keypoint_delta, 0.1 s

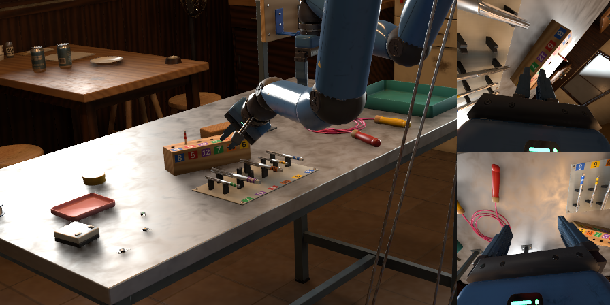R 195 443 1929, 0 100 0, -63 0 -78, 94. L -27 539 1765, -46 63 62, -64 -72 26, 18. Camera 628, -2 31 95, 100 6 0

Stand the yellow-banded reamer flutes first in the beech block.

R500500500 L535501495507505504485507481
